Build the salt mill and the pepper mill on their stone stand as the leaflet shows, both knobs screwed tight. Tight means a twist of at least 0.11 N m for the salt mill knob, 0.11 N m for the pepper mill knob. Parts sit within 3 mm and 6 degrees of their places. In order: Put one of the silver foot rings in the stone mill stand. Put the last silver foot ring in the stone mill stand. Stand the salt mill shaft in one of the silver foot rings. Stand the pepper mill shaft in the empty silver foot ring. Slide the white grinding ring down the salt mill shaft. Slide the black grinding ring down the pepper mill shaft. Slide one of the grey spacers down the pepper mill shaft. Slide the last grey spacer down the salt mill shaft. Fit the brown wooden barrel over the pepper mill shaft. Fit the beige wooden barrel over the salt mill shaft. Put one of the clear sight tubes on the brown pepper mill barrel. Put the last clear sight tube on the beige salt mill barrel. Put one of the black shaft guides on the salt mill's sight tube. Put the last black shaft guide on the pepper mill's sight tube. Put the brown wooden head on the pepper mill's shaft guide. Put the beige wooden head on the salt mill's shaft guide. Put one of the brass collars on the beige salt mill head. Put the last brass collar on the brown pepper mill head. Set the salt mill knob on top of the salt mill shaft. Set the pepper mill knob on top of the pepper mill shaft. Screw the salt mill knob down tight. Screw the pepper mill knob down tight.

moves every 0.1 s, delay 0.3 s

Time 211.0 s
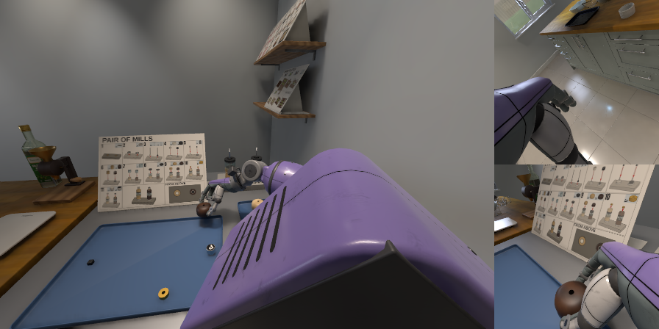C523 R467595378448577462440500580031t514514624i515576625m506544564r490542556e565563330 L409555123500600500596500471096t515512623i521394624m504394625r487393622e475564106 E427524

R526483529500518500500
R527483530500518500500
R527482530500519500500
R526483529500519499500
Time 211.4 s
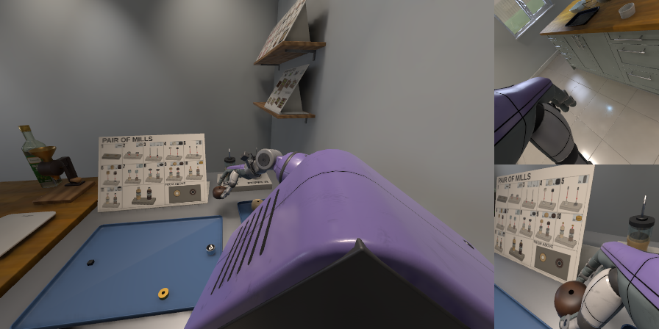C523 R481587394439576478465500594032t515514625i515576625m506545563r490543556e570561328 L409555123500600500596500471096t515512623i521394624m504394625r487393622e475564106 E427524

R526483529500518499500
R526482530501518500500
R525483530501518500500e500490503
R525483529500518500500
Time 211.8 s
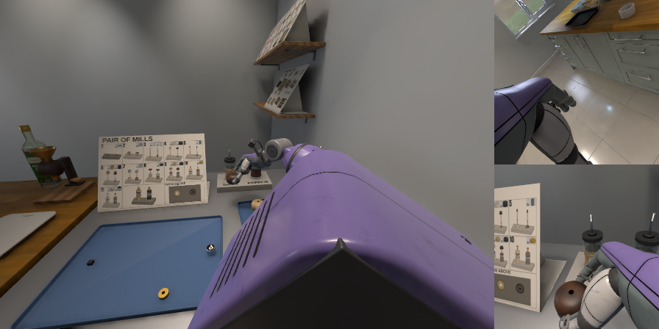C523 R491580406436577493489500599032t515514625i515576625m506545563r490543556e571559327 L409555123500600500596500471096t515512623i521394624m504394625r487393622e475564106 E427524

R525483529500519500500
R525483529500519500500t500516498
R526482531500519499500
R526482532501518499500
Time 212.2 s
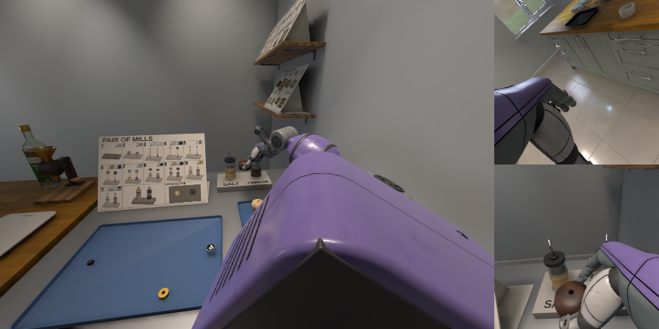C523 R502572420436576510516500599032t515514625i515576625m506545563r490543556e570556329 L409555123500600500596500471096t515512623i521394624m504394625r487393622e475564106 E427524

R527481533501516500500
R527481533500514500500
R523484531500510499500t502515498i502486498
R518488528501506499500
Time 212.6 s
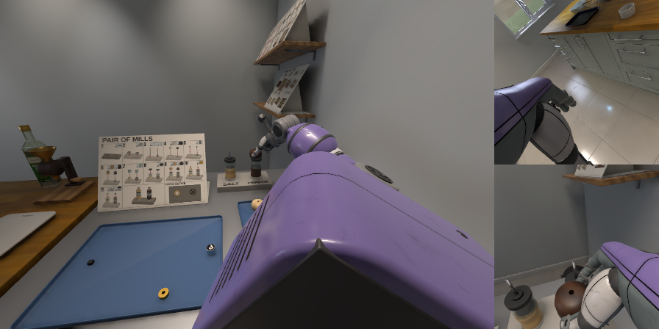C523 R516563436442576529544500590032t514514624i515576625m506545563r490543556e564551335 L409555123500600500596500471096t515512623i521394624m504394625r487393622e475564106 E427524

R511493522501503499500
R505497518t501514498
R499501511500501500500
R496503505
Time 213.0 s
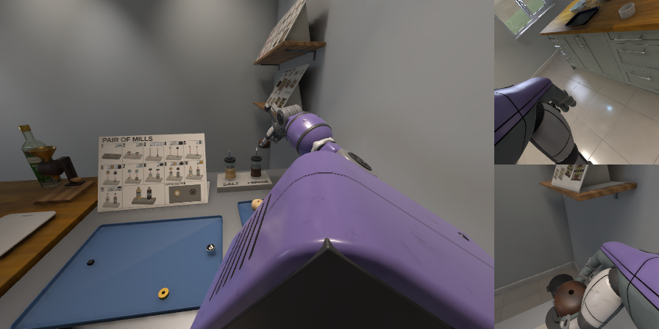C523 R524558448446577534553500585032t514514624i515577625m506545563r490543556e555545340 L409555123500600500596500471096t515512623i521394624m504394625r487393622e475564106 E427524

R496503502
hold
R500500500
hold
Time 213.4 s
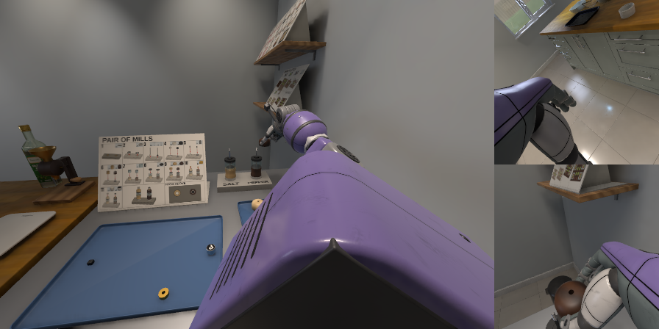C523 R523559451446577534554500584032t514514624i515577625m506545563r490543556e552543342 L409555123500600500596500471096t515512623i521394624m504394625r487393622e475564106 E427524

Rt502515498
hold
R499500500
R496500501
R492500501
R487500501500500501500
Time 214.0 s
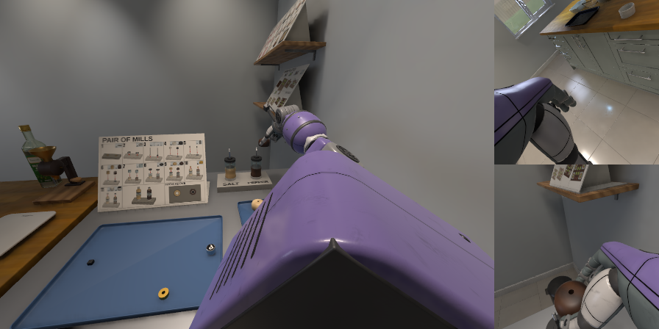C523 R523559451446577534554500584032t515514624i515577625m506545563r490543556e551543342 L409555123500600500596500471096t515512623i521394624m504394625r487393622e475564106 E427524

R484501502499500502500
R486501502
R490502501
R494502501
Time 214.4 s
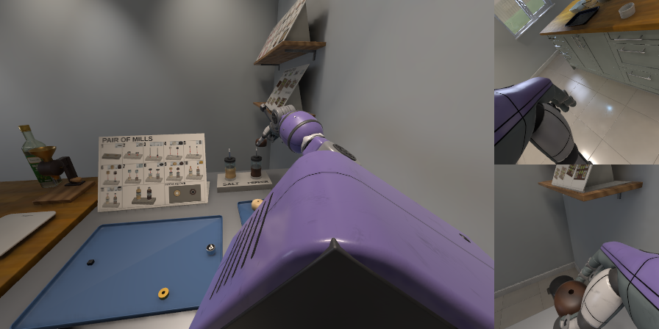C523 R519559451445576534554501584032t515514624i515577625m506545563r490543556e550543343 L409555123500600500596500471096t515512623i521394624m504394625r487393622e475564106 E427524

R497503500
R499504500
R500505500
R500505500
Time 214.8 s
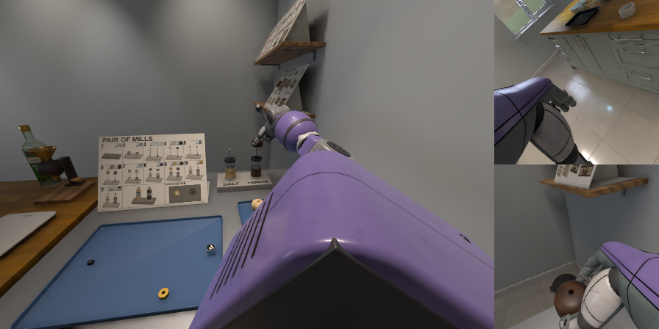C523 R515560452445576534554502584032t515514624i515577625m506545563r490543556e548542344 L409555123500600500596500471096t515512623i521394624m504394625r487393622e475564106 E427524

R500504500
R500502500
hold
hold
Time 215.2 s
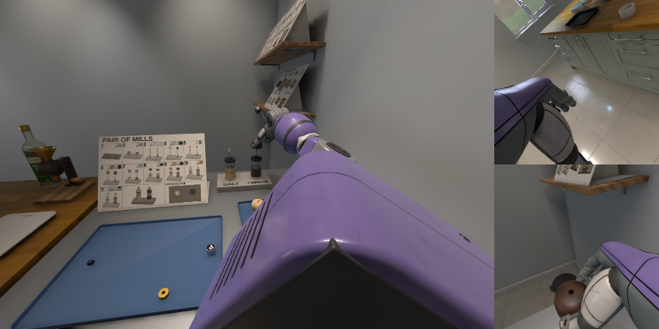C523 R515562452445576534554502584032t515514624i515577625m506545563r490543556e548542343 L409555123500600500596500471096t515512623i521394624m504394625r487393622e475564106 E427524

R500504500
R500509500
R500516500499500500500
R500521500e504500499
R501521500
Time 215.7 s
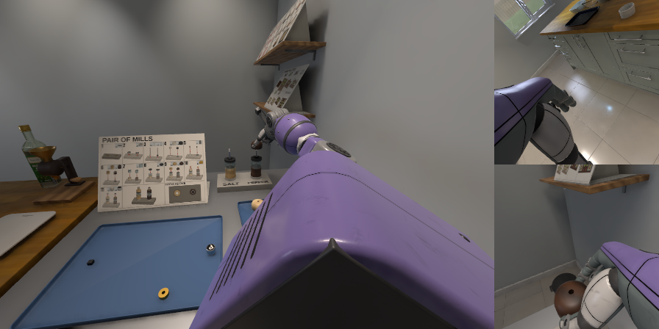C523 R515564452445576534554502584032t515514624i515577625m506545563r490543556e548543343 L409555123500600500596500471096t515512623i521394624m504394625r487393622e475564106 E427524

R501517499
R500512499
R500508500
hold
